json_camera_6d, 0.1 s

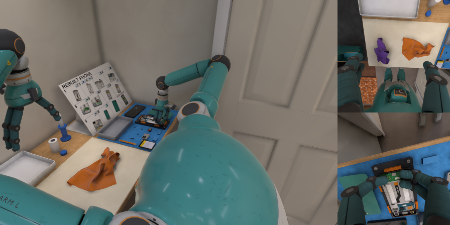R -34 52 1184, -2 86 51, -50 43 -75, 21, tips 0 -20 130, 12 18 131, -12 18 131. L -378 48 597, -2 86 51, 34 -47 81, 126, tips 0 75 145, 12 -74 147, -12 -74 147. Base. Camera 664, 2 -86 -50
{"right": {"position": [-0.034, 0.052, 1.184], "rotation": [0.863, 0.268, -0.427, -0.504, 0.430, -0.749], "gripper": 0.021, "thumb": [0.000, -0.020, 0.130], "index": [0.012, 0.018, 0.131], "middle": [-0.012, 0.018, 0.131]}, "left": {"position": [-0.378, 0.048, 0.597], "rotation": [-0.939, -0.189, 0.286, 0.342, -0.470, 0.814], "gripper": 0.126, "thumb": [0.000, 0.075, 0.145], "index": [0.012, -0.074, 0.147], "middle": [-0.012, -0.074, 0.147]}, "base": [0.000, 0.000, 0.000]}

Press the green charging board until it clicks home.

{"right": {"position": [-0.034, 0.049, 1.183], "rotation": [0.854, 0.272, -0.443, -0.519, 0.424, -0.742], "gripper": 0.021, "thumb": [0.000, -0.020, 0.130], "index": [0.012, 0.019, 0.131], "middle": [-0.012, 0.018, 0.131]}, "left": {"position": [-0.378, 0.048, 0.597], "rotation": [-0.939, -0.189, 0.286, 0.342, -0.470, 0.814], "gripper": 0.126, "thumb": [0.000, 0.075, 0.145], "index": [0.012, -0.074, 0.147], "middle": [-0.012, -0.074, 0.147]}, "base": [0.000, 0.000, 0.000]}
